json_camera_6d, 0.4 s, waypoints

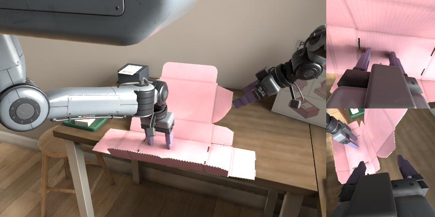R 253 -38 905, -64 40 66, 50 -43 75, 94. L -10 113 948, 8 77 63, 94 16 -31, 56. Base. Camera 1289, -1 -88 -48
{"right": {"position": [0.253, -0.038, 0.905], "rotation": [-0.578, -0.813, -0.077, 0.503, -0.429, 0.751], "gripper": 0.094}, "left": {"position": [-0.010, 0.113, 0.948], "rotation": [0.340, -0.619, 0.708, 0.937, 0.157, -0.312], "gripper": 0.056}, "base": [0.000, 0.000, 0.000]}

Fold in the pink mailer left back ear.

{"right": {"position": [0.220, -0.052, 0.964], "rotation": [-0.536, -0.843, -0.049, 0.478, -0.350, 0.806], "gripper": 0.094}, "left": {"position": [-0.012, 0.120, 0.951], "rotation": [0.349, -0.620, 0.703, 0.933, 0.157, -0.324], "gripper": 0.056}, "base": [0.000, 0.000, 0.000]}
